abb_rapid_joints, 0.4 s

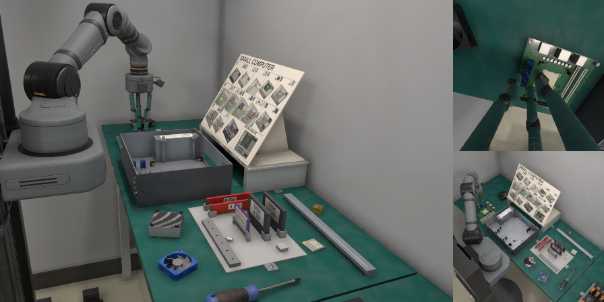R joints -90 36 52 70 -19 69 155, 334 531 58, -1 0 -100, 87 -50 -1, 30. Torso joints 719. Base. Camera 102 -867 491, 37 86 -35, 93 -37 5
MoveAbsJ [-89.9,36.4,51.9,69.7,-18.6,68.9,154.6], vmax, fine, tool0;
g_MoveTo 30.1;
Set_torso [718.5];
Set_base [0.0,0.0,0.0];

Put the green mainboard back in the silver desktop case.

MoveAbsJ [-90.7,37.4,54.6,70.5,-17.1,64.5,155.6], vmax, fine, tool0;
Set_base [0.0,0.1,0.0];
